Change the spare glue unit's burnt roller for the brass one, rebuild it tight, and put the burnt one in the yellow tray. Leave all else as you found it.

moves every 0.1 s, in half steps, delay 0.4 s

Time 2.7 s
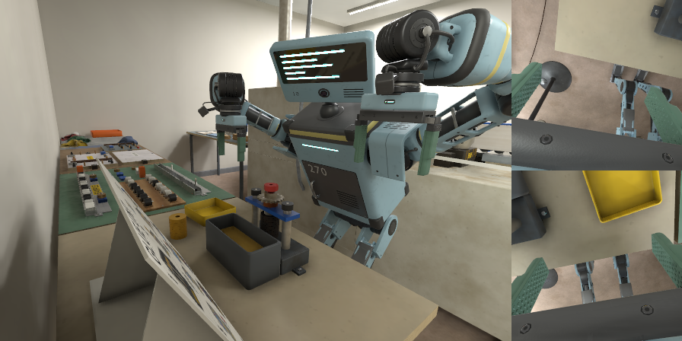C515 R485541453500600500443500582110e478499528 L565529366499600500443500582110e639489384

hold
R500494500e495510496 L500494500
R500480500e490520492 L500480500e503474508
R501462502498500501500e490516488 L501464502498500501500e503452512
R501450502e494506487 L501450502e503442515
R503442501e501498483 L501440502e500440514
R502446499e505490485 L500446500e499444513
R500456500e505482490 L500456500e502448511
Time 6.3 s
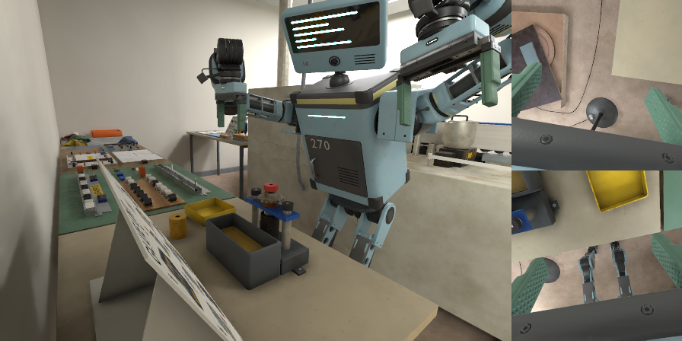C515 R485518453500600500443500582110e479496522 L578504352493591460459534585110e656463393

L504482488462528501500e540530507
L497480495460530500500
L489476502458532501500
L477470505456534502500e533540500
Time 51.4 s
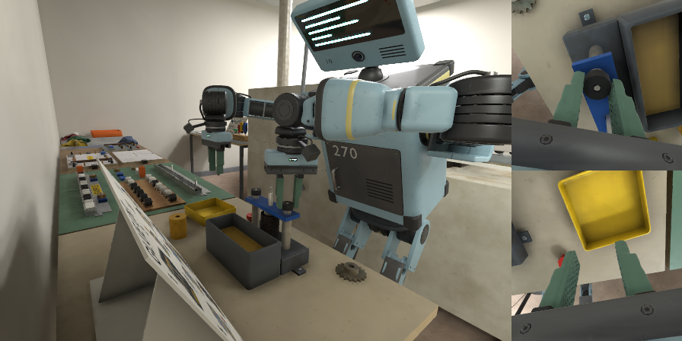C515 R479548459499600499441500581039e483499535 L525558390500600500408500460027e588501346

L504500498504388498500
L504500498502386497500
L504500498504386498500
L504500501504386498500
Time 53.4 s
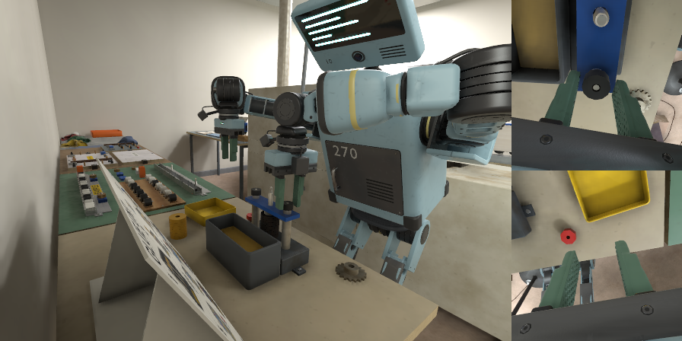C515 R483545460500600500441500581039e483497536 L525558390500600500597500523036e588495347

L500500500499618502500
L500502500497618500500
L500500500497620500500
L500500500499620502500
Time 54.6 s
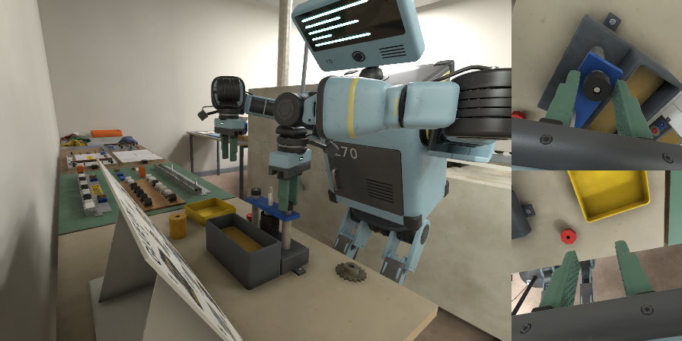C515 R483545460500600500441500581039e483497536 L525558390500600500424500435036e588501346

L499502502497618500500
L500500500499618502500
L500500500499620502500e501502498
L500500500499620502500
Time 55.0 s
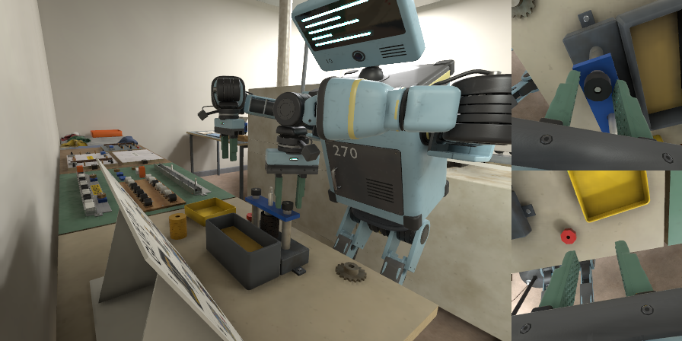C515 R483545460500600500441500581039e483497536 L525558390500600500404500528036e588503346

L500500500497618500500
L500500500497618500500
L500500500497618500500
L500500500499588502500
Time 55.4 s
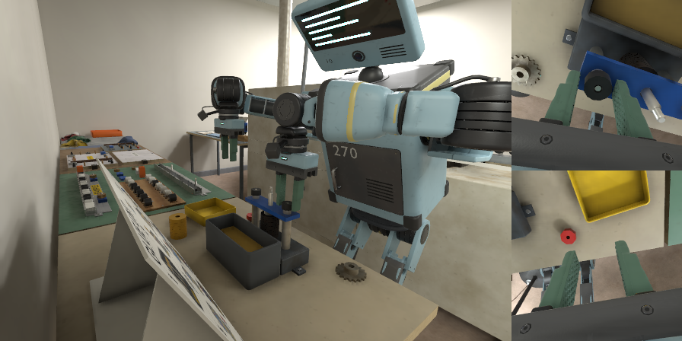C515 R483545460500600500441500581039e483497536 L525558390500600500451500587036e588504346

L500500500500542500500
L500500500500510500500
hold
L500500500500500500480
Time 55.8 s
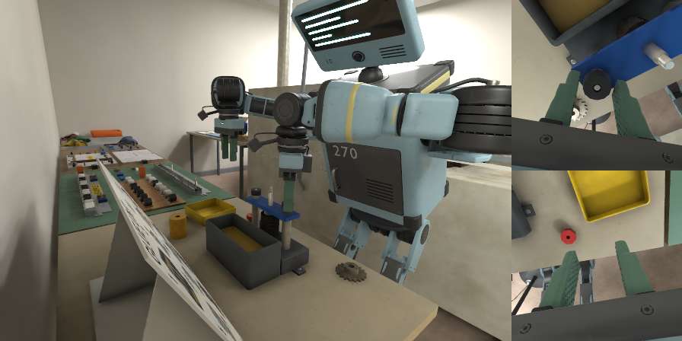C515 R483544460500600500441500581039e483497536 L525558390500600500534500594036e588505346

L500500500500500500500
hold
hold
hold
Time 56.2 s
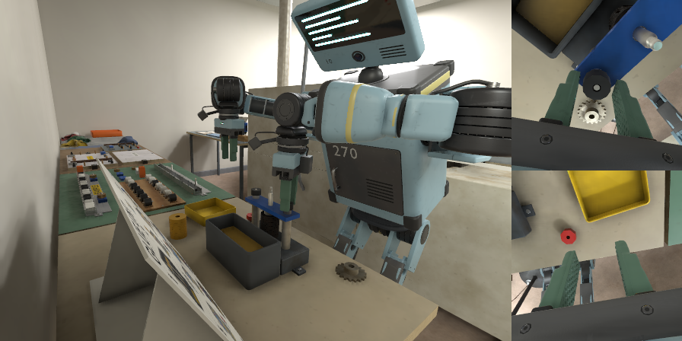C515 R483545460500600500441500581039e483497536 L525558390500600500543500590036e588506346

L500500500500468500500e499490502
L500500500501422498500
L500500500503392500500
L500500500503382500500
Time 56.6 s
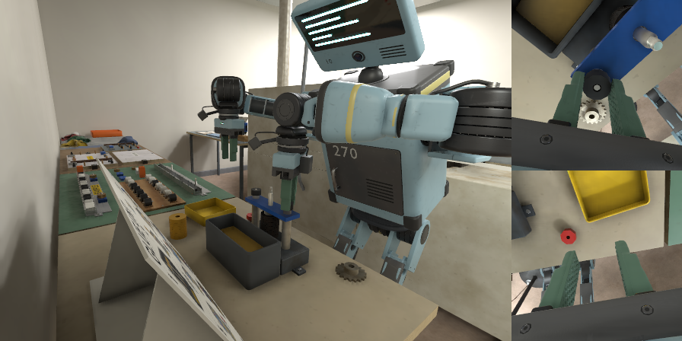C515 R483545460500600500441500581039e483497536 L525558390500600500543500590027e588506346

L500500500504380498500
L501500498506380499500e504492498
L501500498504380501500
L501500498503380500500
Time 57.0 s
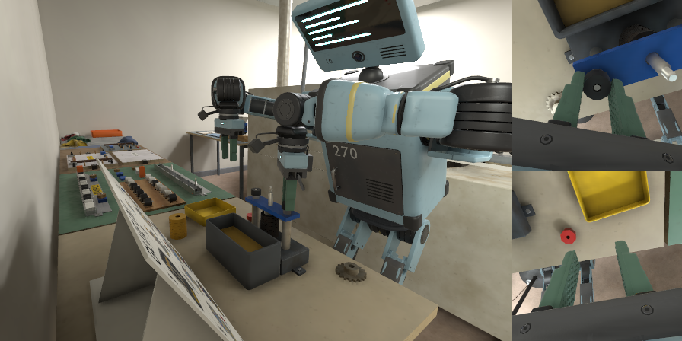C515 R483545460500600500441500581039e483497536 L525558390500600499474501597027e588504346

L501500498504382501500
L501500498504382501500e504492498
L502500497503380500500
L502500497503380500500
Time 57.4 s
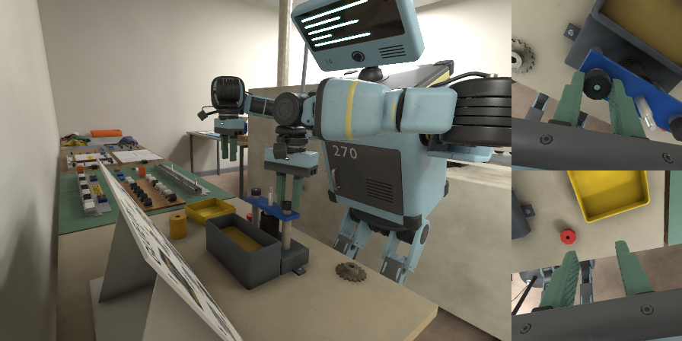C515 R483545460500600500441500581039e483497536 L525558390501600499409501541027e588503346

L502500497503380500500
L502500497503380500500
L504500498502380497500e502486501
L504500498502382497500
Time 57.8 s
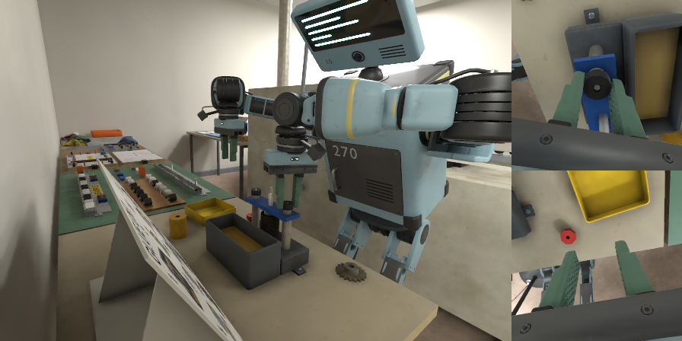C515 R483545460500600500441500581039e483497536 L524558390500600500416500446027e588501346

L504500498502382497500
L504500498504380498500
L504500501504380498500
L504500501506380499500e502488501
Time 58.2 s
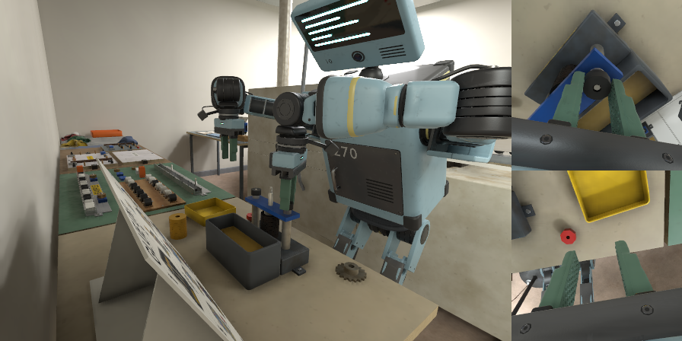C515 R483545460500600500441500581039e483497536 L524558390499600499489499401027e588499346

L504500501506382499500
L504500501506382499500
L504500501506380499500
L502500501506380499500e506486499
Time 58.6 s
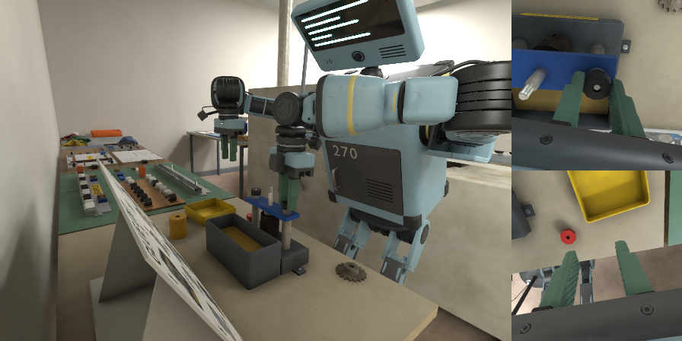C515 R483545460500600500441500581039e483497536 L524558389500600499562499422027e588497347

L502500501503382500500
L502500501503382500510
L502500501503412500509
L502498501501458498500
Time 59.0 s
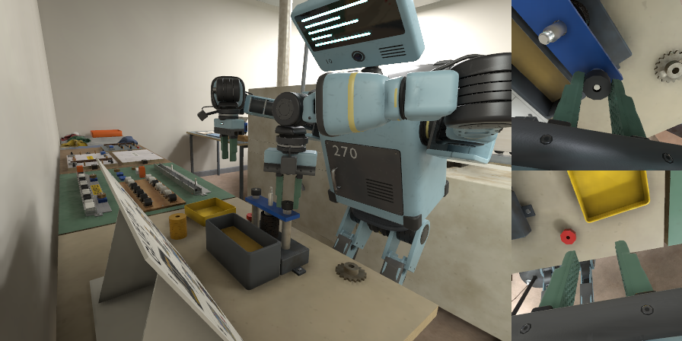C515 R483545460500600500441500581039e483497536 L525558389500600500600500510027e588495347

L500498500500490500500
hold
L500500500500532500500
L500500500499578502500
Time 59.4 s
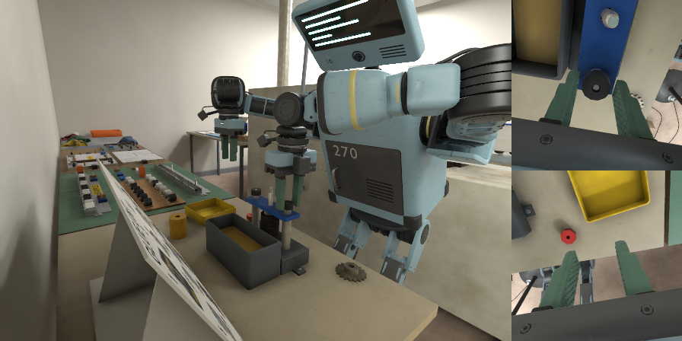C515 R483545460500600500441500581039e483497536 L525558390501600500582500557036e588493347

L500500500499608502500
L500502500497618500500e498510499
L498500499497620500500
L500500500497620500500
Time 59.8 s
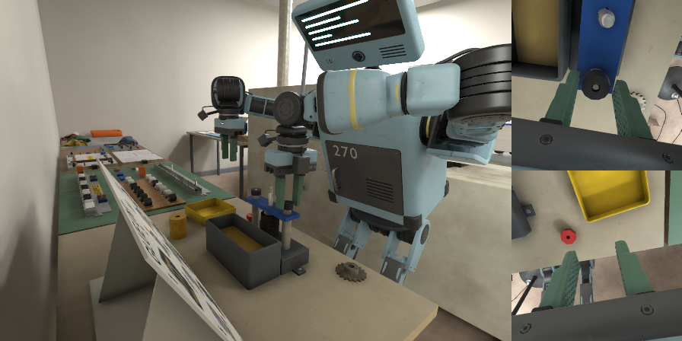C515 R483545460500600500441500581039e483497536 L525558390500600500597500523036e588494347

L500500500499618502500
L500500500499618502500e502506497
L501500498499620502500
L500500500497620500500
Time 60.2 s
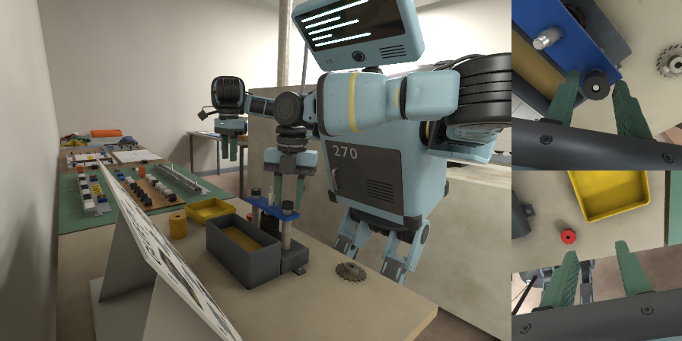C515 R483545460500600500441500581039e483497536 L525558390501600500586499448036e588496347

L500500500496618502500
L500500500499618502500
L500500500499620502500e501506498
L500500500499620502500
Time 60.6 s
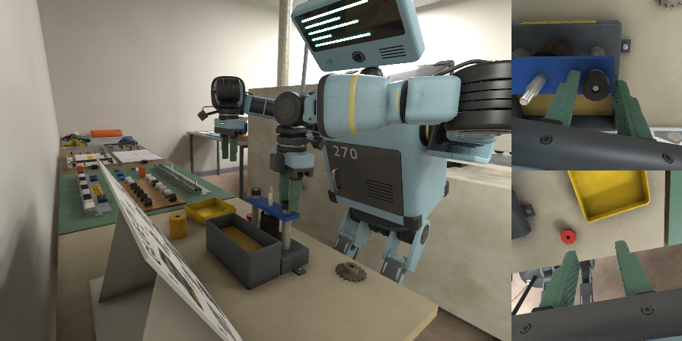C515 R483544460500600500441500581039e483498536 L525558389501600500514500401036e588499346

L500500500497618500500
L500502500497618500500
L500500500499620502500
L500500500499620502500e500502500
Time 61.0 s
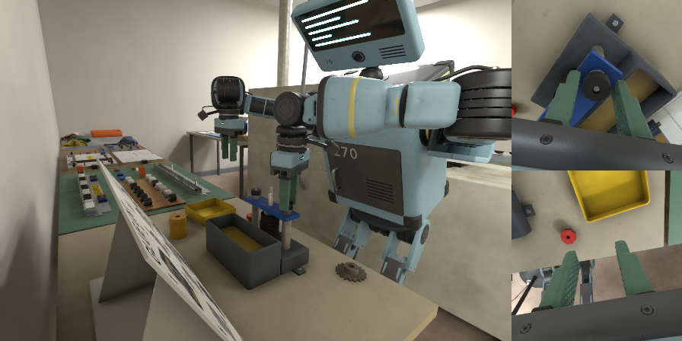C515 R483544460500600500441500581039e483497536 L525558390500600500424500435036e588500346

L500500500497618500500
L500500500497618500500
L500500500499620502500
L500500500499620502500
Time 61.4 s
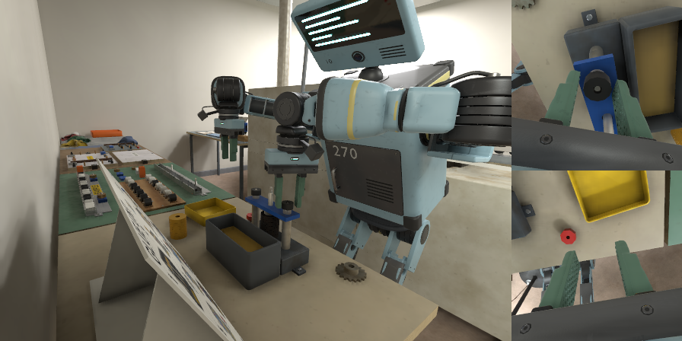C515 R483544460500600500441500581039e483497536 L525558389500600500401500517036e588502346

L500500500497618500500e500502500
L500500500497618500500
L500500500497618500500
L500502500499618502500
